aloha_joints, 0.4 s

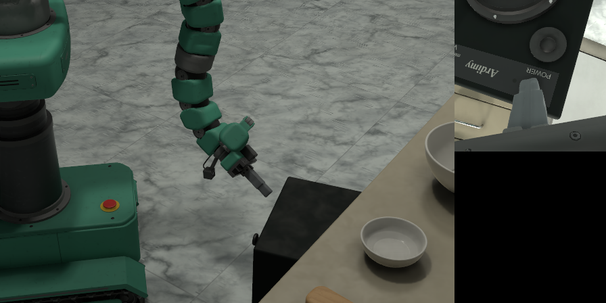R joints -3 34 -2 23 49 -23 -22, 572 -148 309, 59 -63 -51, 41 77 -48, 0. Torso joints 115. Camera 251 -1551 1445, 13 81 -58, 99 -16 0
[-0.056, 0.601, -0.039, 0.398, 0.859, -0.403, -0.385, 0.00, 0.115]

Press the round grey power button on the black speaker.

[-0.071, 0.608, -0.031, 0.387, 0.877, -0.405, -0.408, 0.00, 0.115]
